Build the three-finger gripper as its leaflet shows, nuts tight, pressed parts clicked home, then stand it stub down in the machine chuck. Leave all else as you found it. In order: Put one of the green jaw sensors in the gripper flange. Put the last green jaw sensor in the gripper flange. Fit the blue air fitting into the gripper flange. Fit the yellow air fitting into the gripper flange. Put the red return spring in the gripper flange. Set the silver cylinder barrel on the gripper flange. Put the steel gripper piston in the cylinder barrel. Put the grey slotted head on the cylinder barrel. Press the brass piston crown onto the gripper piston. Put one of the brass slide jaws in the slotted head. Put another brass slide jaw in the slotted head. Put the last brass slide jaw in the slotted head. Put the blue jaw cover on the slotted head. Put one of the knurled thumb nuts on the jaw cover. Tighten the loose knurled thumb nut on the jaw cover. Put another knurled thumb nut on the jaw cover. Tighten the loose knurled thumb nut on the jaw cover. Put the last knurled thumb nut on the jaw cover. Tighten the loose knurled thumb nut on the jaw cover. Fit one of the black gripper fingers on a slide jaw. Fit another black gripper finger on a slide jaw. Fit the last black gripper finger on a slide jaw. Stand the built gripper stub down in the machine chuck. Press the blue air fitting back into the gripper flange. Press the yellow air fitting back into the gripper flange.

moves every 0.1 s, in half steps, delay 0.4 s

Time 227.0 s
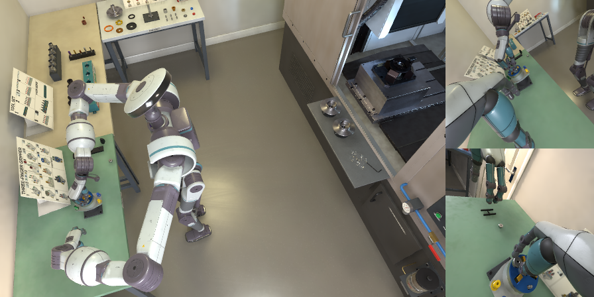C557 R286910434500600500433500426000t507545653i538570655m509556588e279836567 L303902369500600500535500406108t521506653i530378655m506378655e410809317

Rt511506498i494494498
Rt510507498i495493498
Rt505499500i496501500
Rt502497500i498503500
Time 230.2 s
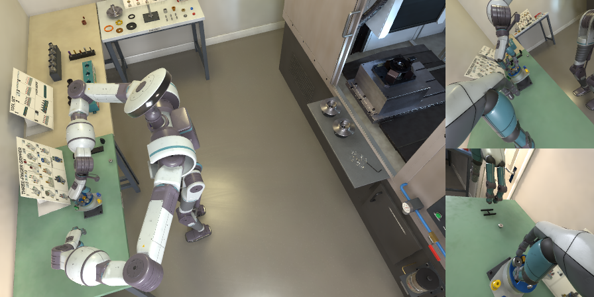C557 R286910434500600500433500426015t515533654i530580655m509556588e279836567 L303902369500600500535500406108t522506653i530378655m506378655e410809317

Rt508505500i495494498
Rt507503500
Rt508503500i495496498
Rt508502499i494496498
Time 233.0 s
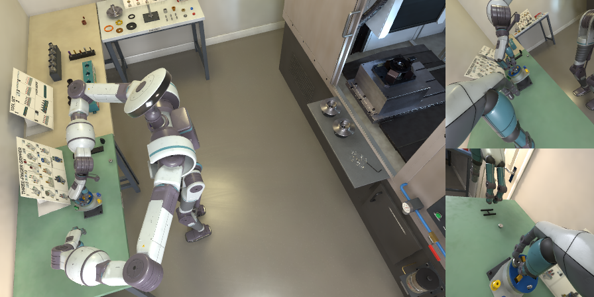C557 R286910434500600500433500426000t508543654i536571655m509556588e279836567 L303902369500600500535500406108t522506653i530378655m506378655e410809317

hold
Rt504497500i499503500
R502500499t502495500i500505500
Rt500496500i502505500
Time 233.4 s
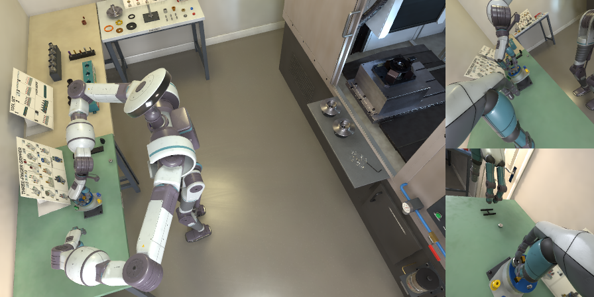C557 R285910435500600500433500426007t516538653i527575655m509556588e279836567 L303902369500600500535500406108t522506653i530378655m506378655e410809317

Rt493499500i507501500
Rt486504500i512496500
Rt484508500i514492500
Rt489509500i510491500
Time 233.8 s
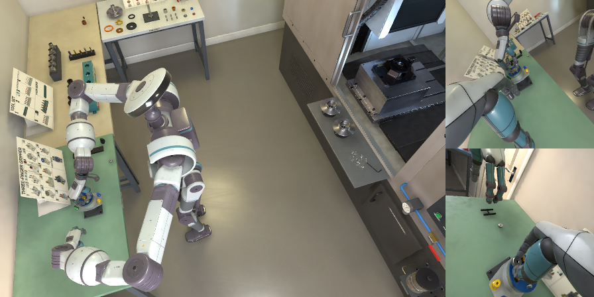C557 R286910435500600500433500426012t520534653i524578655m509556588e280836567 L303902369500600500535500406108t522506653i530378655m506378655e410809317

Rt498509500i503492499
Rt505510499i497491498
Rt508509499i494491498
Rt507504500i495494499
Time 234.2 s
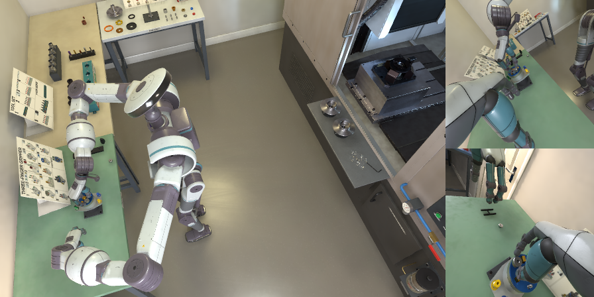C557 R286910435501600500433500426010t508536654i536576655m509556588e280836567 L303902369500600500535500406108t521506653i530378655m506378655e410809317

Rt507503500i495495498
Rt508502500i495495498
Rt509502499i494496497
Rt511503499i494496497
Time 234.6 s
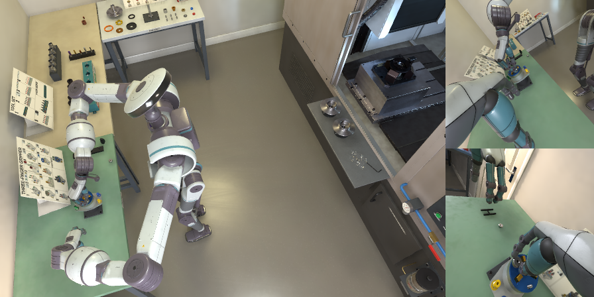C557 R286910435500600500433500426000t506545653i539569655m509556588e279836567 L303902369500600500535500406108t522506653i530378655m506378655e410809317

Rt511503498i493495497
Rt511504499i493494498
Rt510506498i494494498
Rt509507498
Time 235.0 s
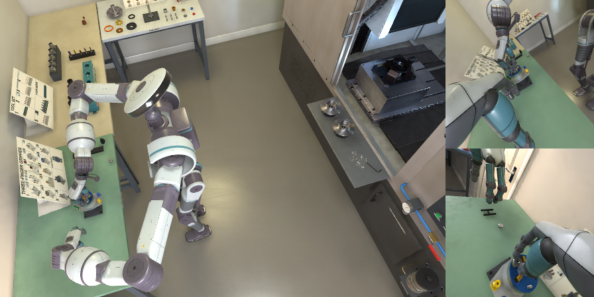C557 R286910434500600500433500426002t509542653i535572656m509556588e279836567 L303902369500600500535500406108t522506653i530378655m506378655e410809317

Rt504498500i498501500
Rt503496500i500504500
Rt501495500i500505500
Rt496498500i505503500
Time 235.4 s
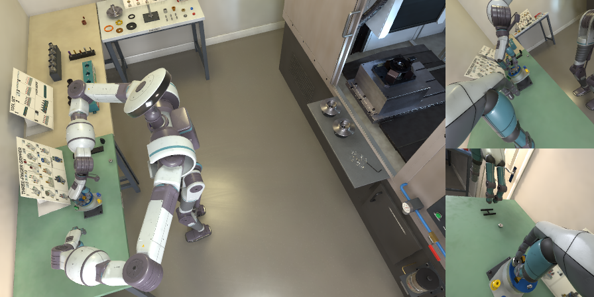C557 R285910435500600500433500426008t517537654i526576655m509556588e280836567 L303902369500600500535500406108t522506653i530378655m506378655e410809317

Rt489502500i511499500
Rt485507500i515493500
Rt486509500i512491500
Rt494509500i505491499
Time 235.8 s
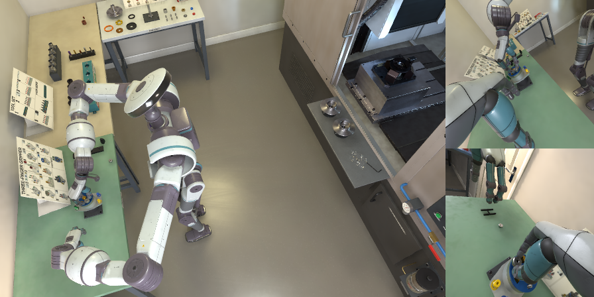C557 R286910435500600500433500426014t521534653i524579655m509556588e280836567 L303902369500600500535500406108t522506653i530378655m506378655e410809317

Rt502509499i498491498
Rt508509499i495491498
Rt508505500i495493499
Rt507503500i496494498
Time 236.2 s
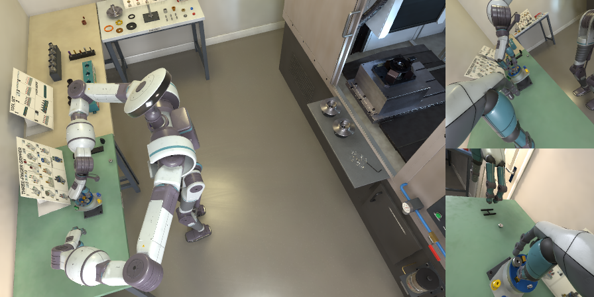C557 R286910435501600500433500426007t505538654i539575656m509556588e280836567 L303902369500600500535500406108t521506653i530378655m506378655e410809317

Rt507503500i495495498
Rt508502499i494496497
Rt510502499i493496497
Rt511503499i493496497
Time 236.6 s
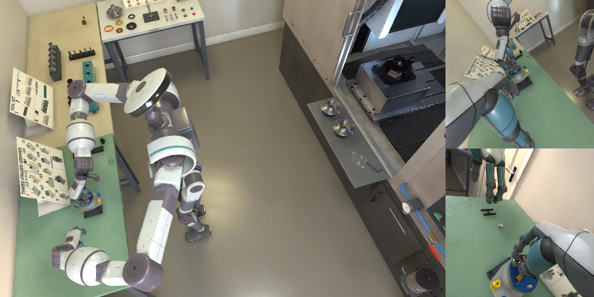C557 R286910434500600500433500426000t507545653i538569655m509556588e279836567 L303902369500600500535500406108t521506653i530378655m506378655e410809317

Rt512504499i494495498
Rt511505499i494494498
Rt510506498
Rt505498500i496500500
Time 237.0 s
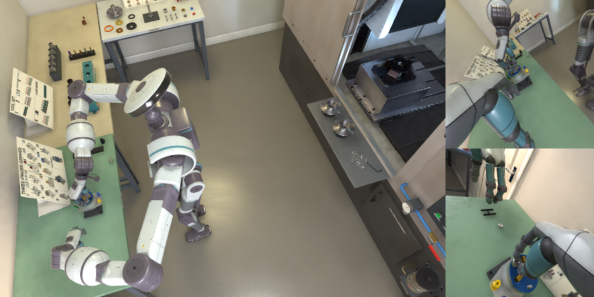C557 R286910434500600500433500426003t510542653i534573655m509556588e279836567 L303902369500600500535500406108t522506653i530378655m506378655e410809317

Rt503497500i498503500
Rt502495500i500505500
Rt498497500i503503500
Rt492500500i509500500
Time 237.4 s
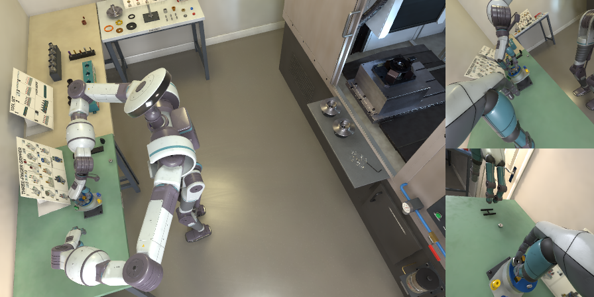C557 R286910435500600500433500426008t518537654i525576655m509556588e280836567 L303902369500600500535500406108t521506653i530378655m506378655e410809317

Rt485505500i513495500
Rt485509500i514492500
Rt491509499i509492499
Rt499509499i501492499
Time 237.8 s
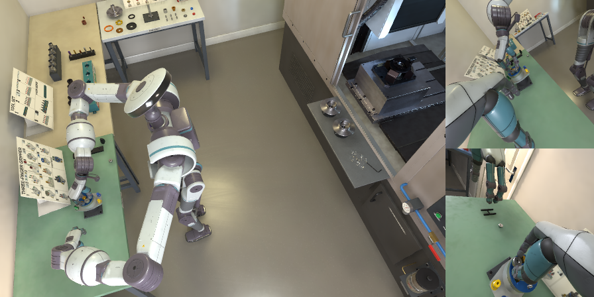C557 R286910435500600500433500426015t520533654i525580655m509556588e279836567 L303902369500600500535500406108t522506653i530378655m506378655e410809317

Rt506509499i496491498
Rt507509500i494491498
Rt507504500i495494498
Rt507503500
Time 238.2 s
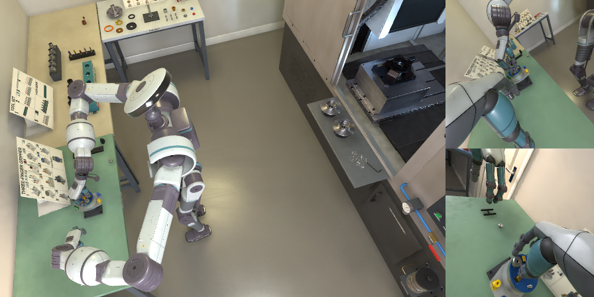C557 R286910435501600500433500426007t505538654i539575656m509556588e279836567 L303902369500600500535500406108t521506653i530378655m506378655e410809317

Rt508502500i495496498
Rt509502499i494496497
Rt511502499i493496498
Rt511503498i493495497
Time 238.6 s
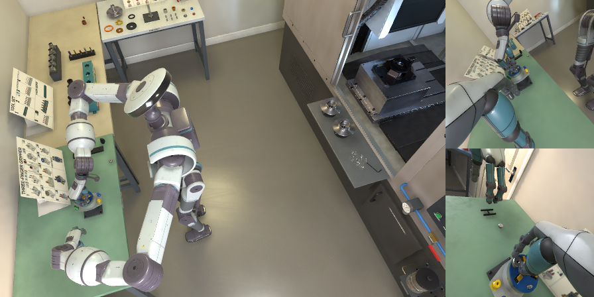C557 R286910434500600500433500426000t506545653i538570655m509556588e279836567 L303902369500600500535500406108t522506653i530378655m506378655e410809317

Rt512504499i494494498
Rt511506498i495493497
Ri497493498
Rt504498500i498502500
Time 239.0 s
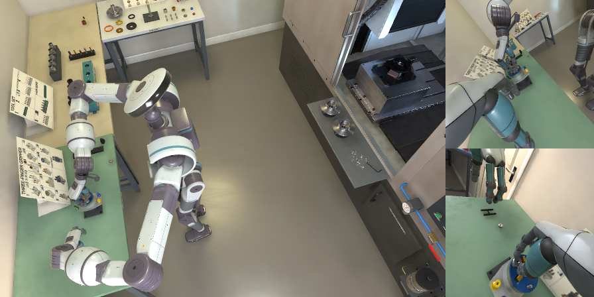C557 R286910435501600500433500426003t511541653i532574655m509556588e279836567 L303902369500600500535500406108t522506653i530378655m506378655e410809317

Rt502495500i500505500
Rt500496500
Rt494498500i506502500
Rt487503500i511497500
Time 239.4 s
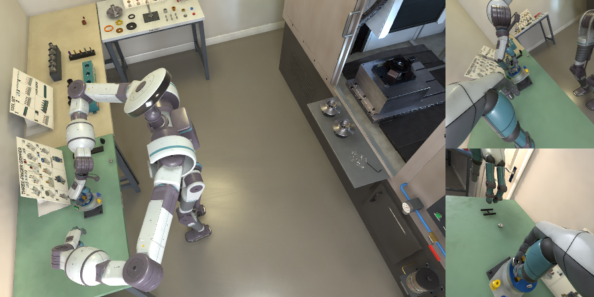C557 R286910435500600500433500426009t519537654i524576655m509556588e280836567 L303902369500600500535500406108t522506653i530378655m506378655e410809317

Rt484508500i515493500
Rt488510500i511491500
Rt496509499i504492499
Rt504509499i498491498
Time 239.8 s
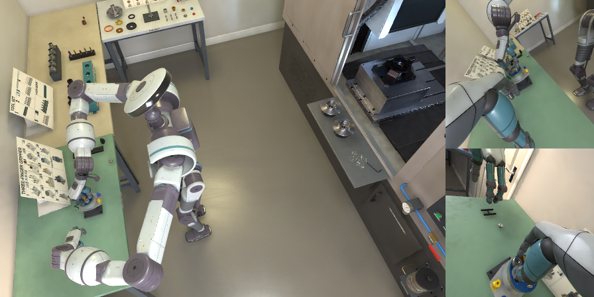C557 R286910435500600500433500426015t520533654i525580655m509556588e279836567 L303902369500600500535500406108t521506653i530378655m506378655e410809317

Rt508509499i495491498
Rt508504500
Ri495494498
R500502500t508502500i495495498
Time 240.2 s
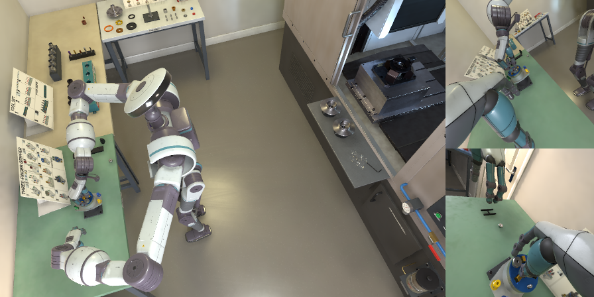C557 R286910435501600500433500426002t503541654i541572655m509556588e279836567 L303902369500600500535500406108t522506653i530378655m506378655e410809317

Rt509502500i494496498
Rt510502499i493496497
Rt511503499i493496498
Rt512504498i493495497
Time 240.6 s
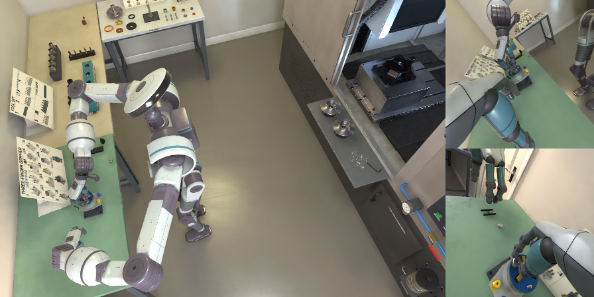C557 R286910434500600500433500426000t507545653i538570655m509556588e279836567 L303902369500600500535500406108t522506653i530378655m506378655e410809317

Rt511505499i494494498
Rt510507498
Rt505499500i497501500
Rt503496500i499504500
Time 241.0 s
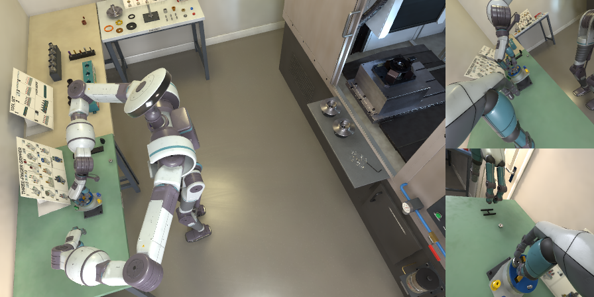C557 R286910434501600500433500426004t510541653i532574655m509556588e279836567 L303902369500600500535500406108t522506653i530378655m506378655e410809317

Rt502495500i500505500
Rt498497500i504503500
Rt490501500i510500500
Rt484506500i514494500
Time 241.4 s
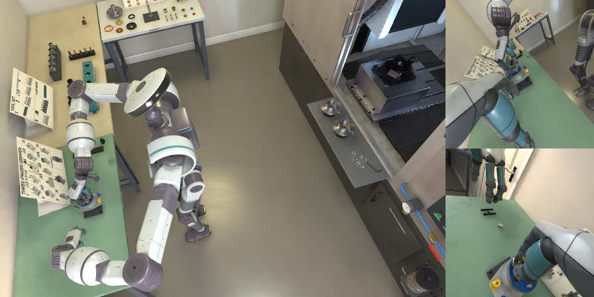C557 R285910435500600500433500426009t519536654i524576655m509556588e280836567 L303902369500600500535500406108t522506653i530378655m506378655e410809317

Rt485510500i513492500
Rt492510499i507492499
Rt501509499i500492499
Rt506509499i495491498
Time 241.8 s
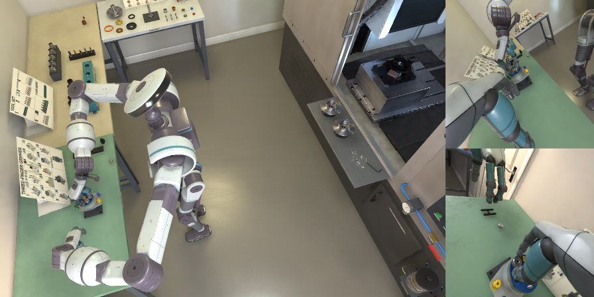C557 R286910434500600500433500426015t517532654i528580655m509556588e279836567 L303902369500600500535500406108t522506653i530378655m506378655e410809317

Rt508508499i495491498
Rt507503500i496494498
Rt508502500i496495498
Rt508502500i494496498
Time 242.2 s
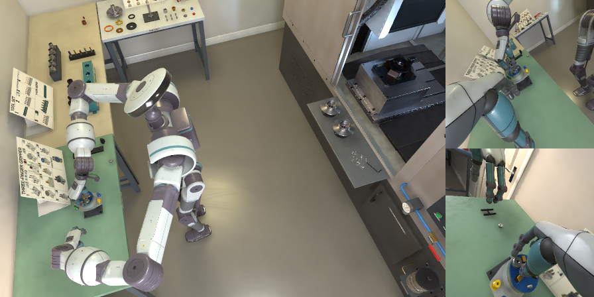C557 R286910434501600500433500426000t504543653i540571655m509556588e279836567 L303902369500600500535500406108t522506653i530378655m506378655e410809317

Rt510502500i494496498
Rt511503499i493496498
Rt512504498i493495497
Rt511505498i493495497
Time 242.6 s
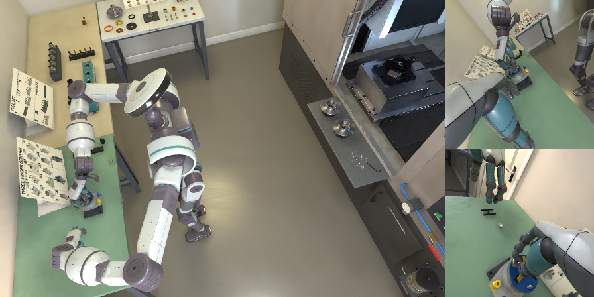C557 R286910434500600500433500426000t507544653i538570655m509556588e279836567 L303902369500600500535500406108t522506653i530378655m506378655e410809317

Rt511507498i495494498
hold
Rt503498500i498503500
Rt501495500i499505500
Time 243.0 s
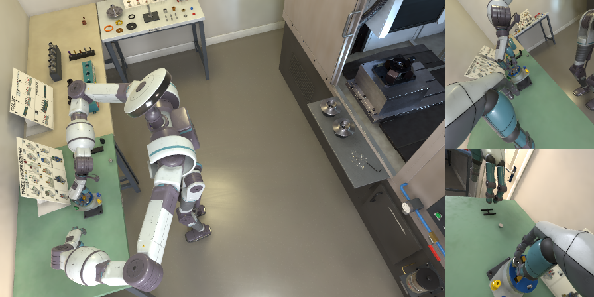C557 R286910435500600500433500426006t513539654i530574655m509556588e279836567 L303902369500600500535500406108t522506653i530378655m506378655e410809317

Rt499496500i501505500
Rt493499500i507502500
Rt487504500i513497500
Rt485508500i515492500
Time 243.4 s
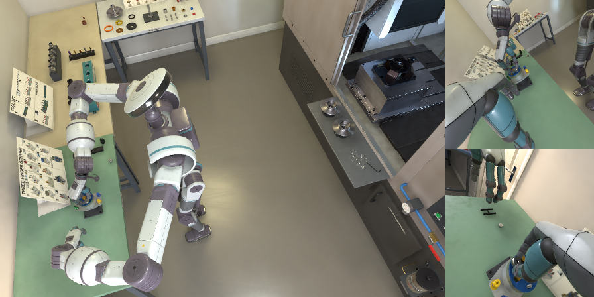C557 R285910435500600500433500426009t520536654i524576655m509556588e280836567 L303902369500600500535500406108t522506653i530378655m506378655e410809317

Rt489509500i510491500
Rt498509499i503491499
Rt504509499i496491498
Rt508509499i494491498
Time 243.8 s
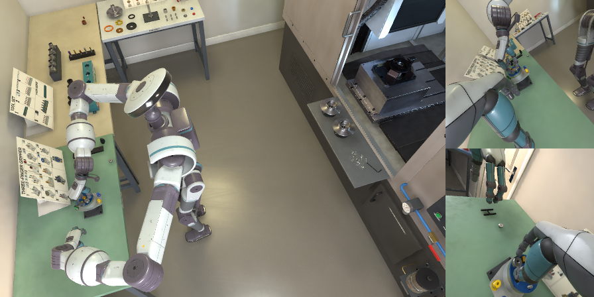C557 R286910434500600500433500426015t516533654i528580655m509556588e279836567 L303902369500600500535500406108t521506653i530378655m506378655e410809317

Rt507504500i495494499
Rt507503500i496495498
Rt508502500i495496498
Rt510502499i495496497
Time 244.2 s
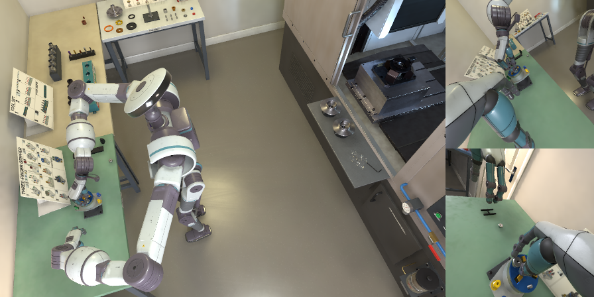C557 R286910434501600500433500426000t505545653i540569655m509556588e279836567 L303902369500600500535500406108t522506653i530378655m506378655e410809317

Rt511503499i494496498
Rt511504498i493495497
Rt511505498i493495497
Rt510506498i494494497
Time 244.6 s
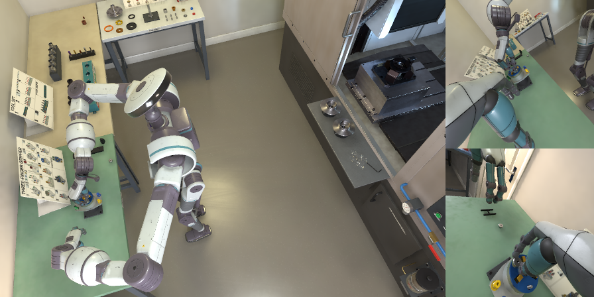C557 R286910434500600500433500426000t508543654i536571655m509556588e279836567 L303902369500600500535500406108t522506653i530378655m506378655e410809317

Rt509507498
Rt505498500i498502500
Rt503496500i500505501
Rt501496500i500505500
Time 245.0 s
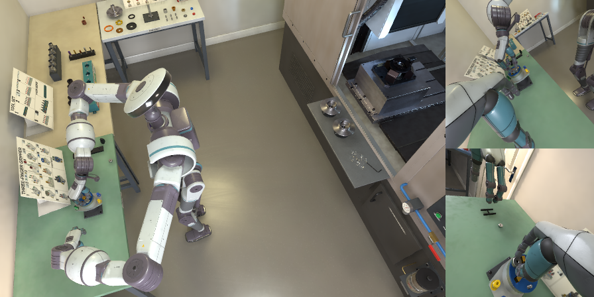C557 R285910435500600500433500426007t515538653i528575655m509556588e279836567 L303902369500600500535500406108t521506653i530378655m506378655e410809317

Rt496498500i505503500
Rt489502500i511499500
Rt484507500i514494500
Rt486509500i513491500
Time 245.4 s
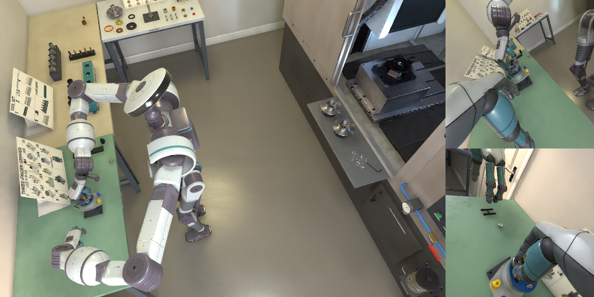C557 R285910435500600500433500426012t520535653i524577655m509556588e280836567 L303902369500600500535500406108t522506653i530378655m506378655e410809317

Rt494509500i506491500
Rt502509500i499491499
Rt507509499i494491498
Rt508506500
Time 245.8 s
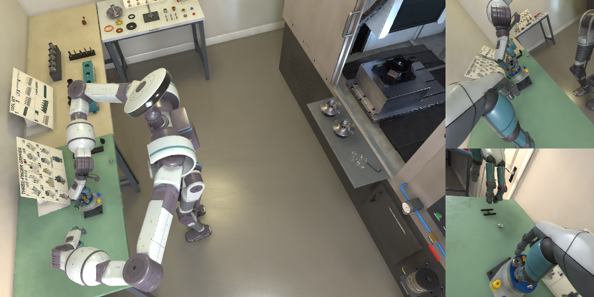C557 R286910434500600500433500426012t510535654i535578655m509556588e279836567 L303902369500600500535500406108t521506653i530378655m506378655e410809317

Ri495495498
Rt508503500i496496498
Rt509503499i495496498
Rt510502499i494496498
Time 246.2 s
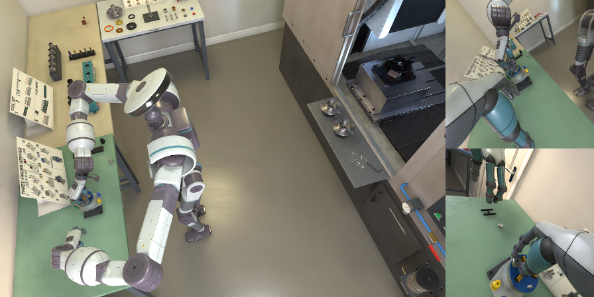C557 R286910434501600500433500426000t506545654i539569655m509556588e279836567 L303902369500600500535500406108t522506653i530378655m506378655e410809317

Rt511503498i493496497
Rt512504498i493495497
Rt511506498i493494498
Rt510507498i495494498
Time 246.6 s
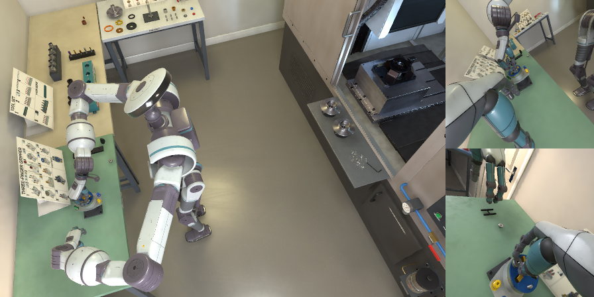C557 R286910434500600500433500426000t508543654i536571655m509556588e279836567 L303902369500600500535500406108t522506653i530378655m506378655e410809317

Rt505499500i496501500
Rt503497500i499504500
Rt502496500i500505500
Rt498497500i503504500
